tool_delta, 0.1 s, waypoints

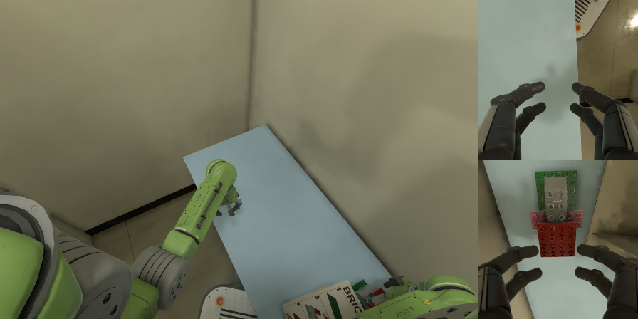R 444 802 45, -4 100 8, -90 0 -44, 52, tips 18 -34 133, 18 34 134, -18 32 132, -18 -32 132. L -55 809 345, 0 100 0, -94 0 -34, 40, tips 19 28 146, 18 -28 146, -18 -27 146, -18 28 146. Base. Camera 936, 0 81 58, 100 0 0

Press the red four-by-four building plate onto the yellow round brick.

R504507469501500501499t500500500i500500500m500501501r500499501 L500501500t499501500i500499500m500500500r500499500 B500500501
